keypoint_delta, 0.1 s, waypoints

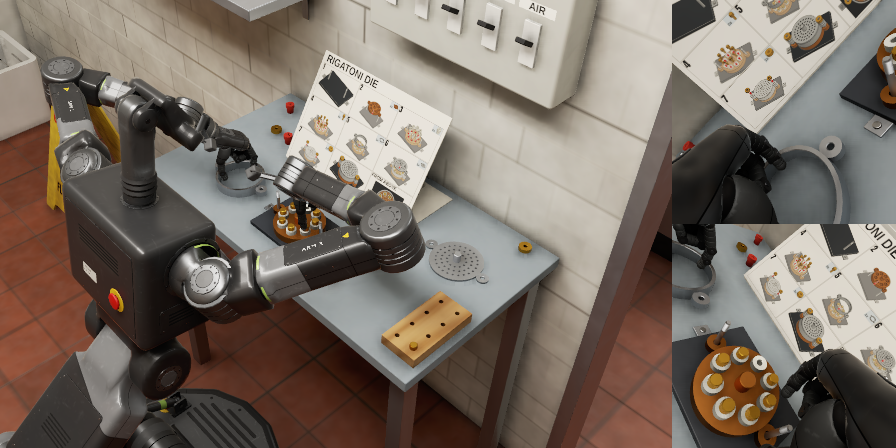R -62 1148 1305, 1 100 2, 30 -2 95, 33, tips 15 13 124, 15 79 125, 7 44 69, -10 41 61, -22 40 55. L -246 1199 1530, 3 100 1, -88 3 -47, 40, tips 15 -9 125, 16 -84 126, 7 -44 74, -10 -40 66, -21 -39 59. Base. Camera 1245, 0 67 74, 100 0 0

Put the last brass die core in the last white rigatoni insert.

R555486426493500498510500501t500497500i500503500m499500505r500500503l500500503 L501500500495500497503499501t500501500i500500500m500500500r500500500l500499499 B500500500
